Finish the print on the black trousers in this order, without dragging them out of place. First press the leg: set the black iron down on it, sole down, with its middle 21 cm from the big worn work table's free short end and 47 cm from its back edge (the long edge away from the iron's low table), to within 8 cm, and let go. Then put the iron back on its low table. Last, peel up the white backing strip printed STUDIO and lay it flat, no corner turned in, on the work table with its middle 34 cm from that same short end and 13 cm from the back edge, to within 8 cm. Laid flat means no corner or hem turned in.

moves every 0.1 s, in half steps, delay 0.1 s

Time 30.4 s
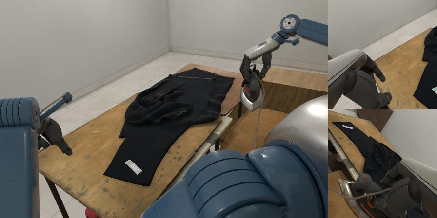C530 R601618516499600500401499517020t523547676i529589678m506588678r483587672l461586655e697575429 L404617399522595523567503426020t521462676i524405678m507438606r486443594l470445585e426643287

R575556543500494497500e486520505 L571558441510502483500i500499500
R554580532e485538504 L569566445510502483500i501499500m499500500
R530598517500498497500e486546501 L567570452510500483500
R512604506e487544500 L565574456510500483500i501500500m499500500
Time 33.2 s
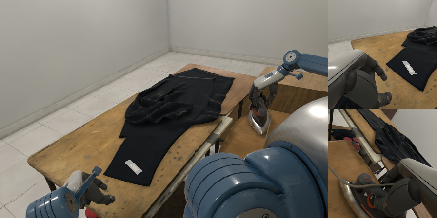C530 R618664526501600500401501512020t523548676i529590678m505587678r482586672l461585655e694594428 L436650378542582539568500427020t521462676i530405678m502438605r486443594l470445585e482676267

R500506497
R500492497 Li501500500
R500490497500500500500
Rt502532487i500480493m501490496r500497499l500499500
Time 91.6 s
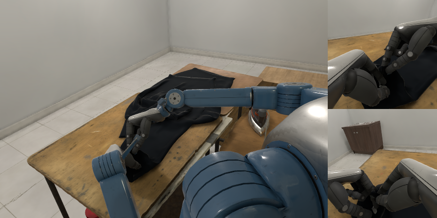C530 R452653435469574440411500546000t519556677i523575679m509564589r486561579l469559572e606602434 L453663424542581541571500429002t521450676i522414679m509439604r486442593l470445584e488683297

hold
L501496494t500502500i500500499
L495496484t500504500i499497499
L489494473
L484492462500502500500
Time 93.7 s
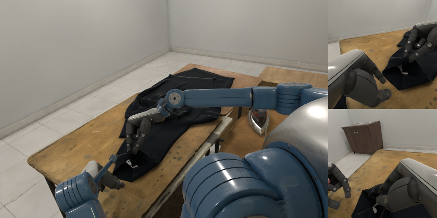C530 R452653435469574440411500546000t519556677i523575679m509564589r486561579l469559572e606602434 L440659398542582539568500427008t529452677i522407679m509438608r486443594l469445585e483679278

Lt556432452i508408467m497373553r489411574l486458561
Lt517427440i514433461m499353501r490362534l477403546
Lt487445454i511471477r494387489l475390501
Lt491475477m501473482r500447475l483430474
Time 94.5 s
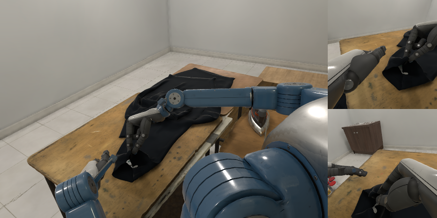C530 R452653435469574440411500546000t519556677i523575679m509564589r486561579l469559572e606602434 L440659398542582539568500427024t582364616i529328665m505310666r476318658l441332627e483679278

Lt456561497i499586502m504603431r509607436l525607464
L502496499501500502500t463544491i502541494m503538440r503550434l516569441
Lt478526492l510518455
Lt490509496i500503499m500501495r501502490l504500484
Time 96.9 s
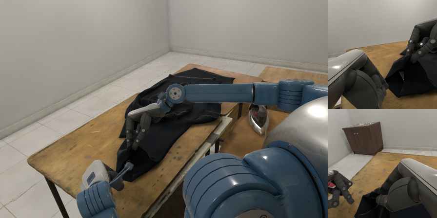C530 R453648435469574440411500546000t519556677i523575679m509564589r486561579l469559572e607599435 L440660404524579556574522437000t530438614i525434676m508438605r486443594l468445585e494680270

L513506523527480522500e583500470
L512508526526484521500e571502484
L514506532515490514500e531504501
L513506540e491504514
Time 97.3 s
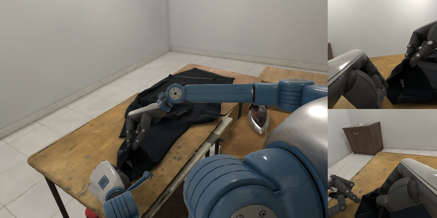C530 R453648435469574440411500546000t519556677i523575679m509564589r486561579l469559572e607599435 L441661410505571570576542451000t530438614i525434676m508438605r486443594l468445585e508679264

L513504543503498500500e470504520
L511504542e464504519
L513504540e461504522
L513502540e460502523
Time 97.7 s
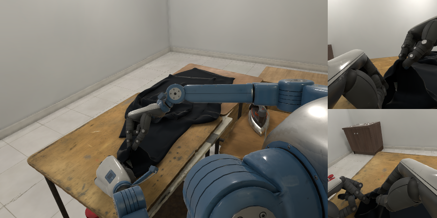C530 R453648435469574440411500546000t519556677i523575679m509564589r486561579l469559572e607599435 L443663419504570571577544453000t530438614i525434676m508438605r486443594l468445585e504680267

L513502540e458502524
L512502539e455500524
L509500536e461500525
L509498528e477502525
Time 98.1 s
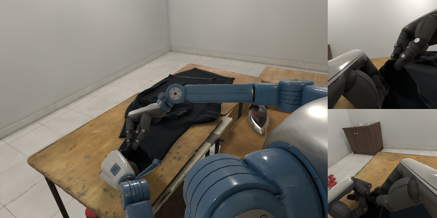C530 R453648435469574440411500546000t519556677i523575679m509564589r486561579l469559572e607599435 L445664428504570571577544453000t530438614i525434676m508438605r486443594l468445585e496680271

L506498515
hold
hold
hold
hold
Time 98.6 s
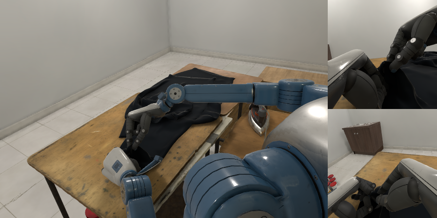C530 R453648435469574440411500546000t519556677i523575679m509564589r486561579l469559572e607599435 L446664431504570571577544453000t530438614i525434676m508438605r486443594l468445585e493681274

L502498499
L502502499
L502504499
L502504499
L502504499
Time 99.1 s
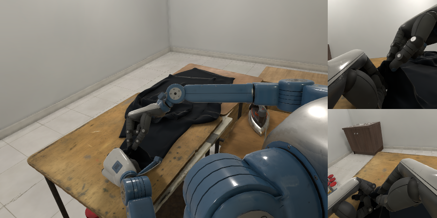C530 R453648435469574440411500546000t519556677i523575679m509564589r486561579l469559572e607599435 L446665431504570571577544453000t530438614i525434676m508438605r486443594l468445585e493681273

L503504498
L503502498
L502502499
L502502499
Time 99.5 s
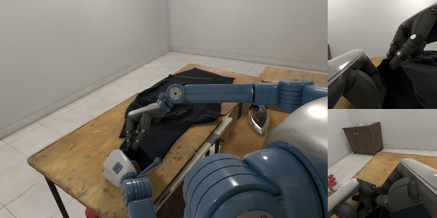C530 R453648435469574440411500546000t519556677i523575679m509564589r486561579l469559572e607599435 L446666431504570571577544453000t530438614i525434676m508438605r486443594l468445585e494681273

L502502499
L502502499
L502504499
L502496499i499497501
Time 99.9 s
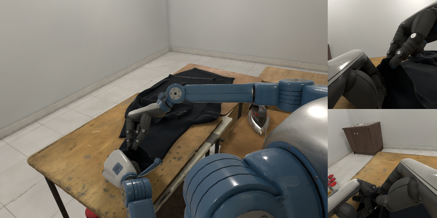C530 R453648435469574440411500546000t519556677i523575679m509564589r486561579l469559572e607599435 L446667431504570571577544453000t530438614i525434676m508438605r486443594l468445585e494681273

hold
Li499497501
Li500499500
hold
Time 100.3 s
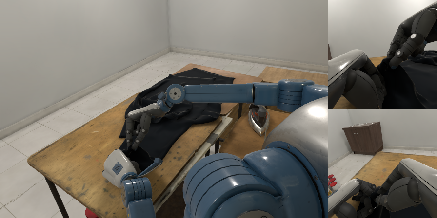C530 R453648435469574440411500546000t519556677i523575679m509564589r486561579l469559572e607599435 L446667431504570571577544453000t530438614i524431677m508438605r486443594l468445585e494681273

hold
Li500501500
L502498499i500502499
L502500499i500501500
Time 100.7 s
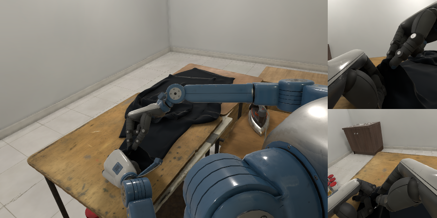C530 R453648435469574440411500546000t519556677i523575679m509564589r486561579l469559572e607599435 L446667431504570571577544453000t530438614i524431677m508438605r486443594l468445585e494681273

hold
L502502499i500502499
L501502494i500499500
L498500487i500499500
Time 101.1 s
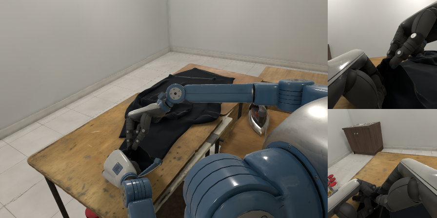C530 R453648435469574440411500546000t519556677i523575679m509564589r486561579l469559572e607599435 L446667431504570571577544453000t530438614i525434676m508438605r486443594l468445585e494681273

L497500480i499497501
L495500476
L493500475i499496501
L492500473
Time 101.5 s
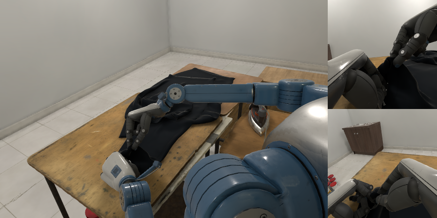C530 R453648435469574440411500546000t519556677i523575679m509564589r486561579l469559572e607599435 L445667427504570571576544453000t530438614i525433677m508438605r486443594l468445585e494680269

L494500472
L494500472i499496501
L495500474
L493500475
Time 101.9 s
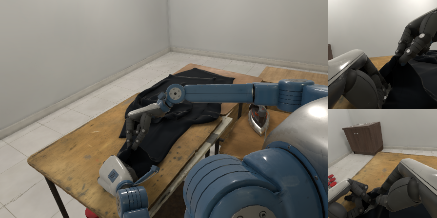C530 R453648435469574440411500546000t519556677i523575679m509564589r486561579l469559572e607599435 L443667422504570571576544453000t530438614i525433676m508438605r486443594l468445585e493678264

L494500479i499495502
hold
L501500494i499497501
hold
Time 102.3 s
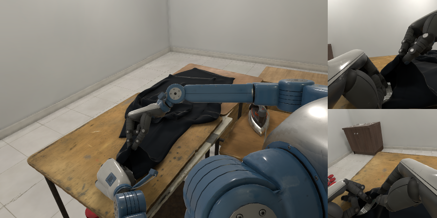C530 R453648435469574440411500546000t519556677i523575679m509564589r486561579l469559572e607599435 L443667419504570571577544453000t530438614i524429678m508438605r486443594l468445585e493676260

Li500501500
Li500502499
L498500494i500503499
L492498486
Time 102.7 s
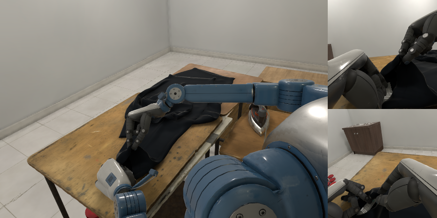C530 R453648435469574440411500546000t519556677i523575679m509564589r486561579l469559572e607599435 L443667419504570571576544453000t530438614i524429678m508438605r486443594l468445585e493676260

L485498476i501506498
L481500472i500503499
L483500470
L486500468
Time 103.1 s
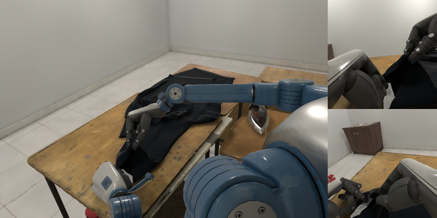C530 R453648435469574440411500546000t519556677i523575679m509564589r486561579l469559572e607599435 L439667414504570571576544453000t530438614i524432677m508438605r486443594l468445585e491674255

L487500467i500501500
L487500467i500502499
L487500467
L487500467
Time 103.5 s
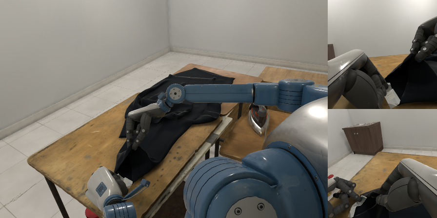C530 R453648435469574440411500546000t519556677i523575679m509564589r486561579l469559572e607600435 L437666408504570571576544453000t530438614i525434676m508438605r486443594l468445585e490670249

L486500468
L484500469i500498501
L484500469
L485500471
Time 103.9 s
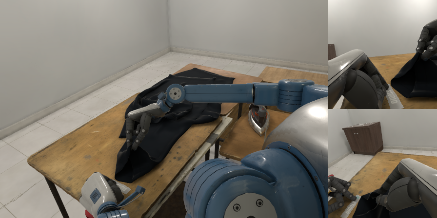C530 R453648435469574440411500546000t519556677i523575679m509564589r486561579l469559572e607600435 L433667402504570571576544453000t530438614i525435676m508438605r486443594l468445585e488666242

L487500477i499497501
Li499497501
hold
hold
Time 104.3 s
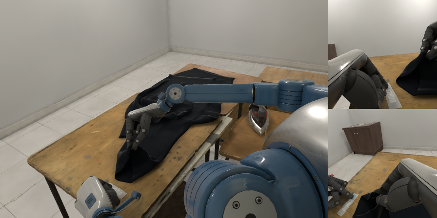C530 R453648435469574440411500546000t519556677i523575679m509564589r486561579l469559572e607600435 L431667398504570571576544452000t530438614i524432677m508438605r486443594l468445585e487662237

R498500487502506499500 L500492497
R493504475505512496500 L499484498499500498500
R491506464508518494500 L500476500494500495500
R491508462510524493500 L503472500486502491500i500501500
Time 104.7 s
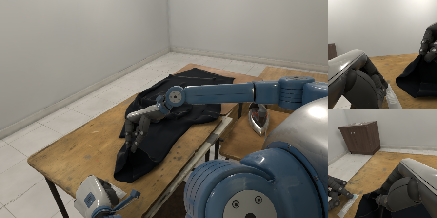C530 R451649432467576443414501551000t519556677i523575679m509564589r486561579l469559572e607597436 L431665398505571571577543452000t530438614i524431677m508438605r486443594l468445585e486662237

R491510462511526494500e493448508 L503476500482504489500
R492510463511526494500e486476501 L503480500483504488500
R491514464510526493500e481516492 L503482500483502488500
R489518463510526493500e478546484 L506482501482502489500
